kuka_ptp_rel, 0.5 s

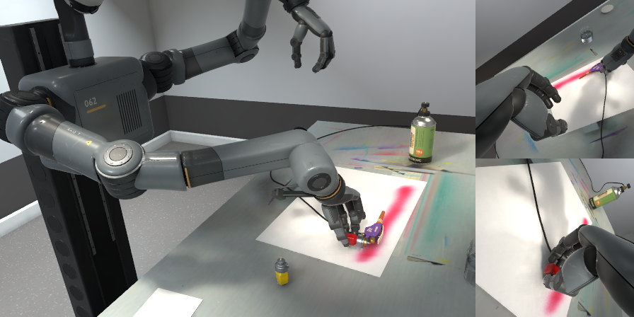R joints 71 16 -50 48 83 -61 -64, 722 35 23, 29 -3 -96, -5 100 -5, 20, tips 17 29 124, 25 65 124, 6 65 124, -13 40 67. L joints 68 76 -29 109 87 -101 53, 555 256 339, -19 -11 -98, -98 -8 19, 31, tips 17 -23 124, 26 -70 125, 6 -70 125, -15 -71 121. Torso joints 520. Camera 937 -700 545, -50 77 -40, 86 50 -9

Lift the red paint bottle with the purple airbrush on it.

R: PTP_REL {A1 0.42, A2 0.51, A3 0.29, A4 0.90, A5 -0.04, A6 -0.74, A7 0.78}
R: GRIP(2.7)
R: SET_thumb({thumb_x 2.8, thumb_y 20.9, thumb_z -10.4})
R: SET_index({index_x -0.5, index_y -11.1, index_z -3.7})
R: SET_middle({middle_x 0.0, middle_y -10.3, middle_z -5.0})
R: SET_ring({ring_x -0.1, ring_y 0.1, ring_z -5.1})
L: PTP_REL {A1 0.58, A2 -1.35, A3 -0.99, A4 -1.26, A5 0.02, A6 -0.67, A7 0.92}
L: GRIP(31.0)
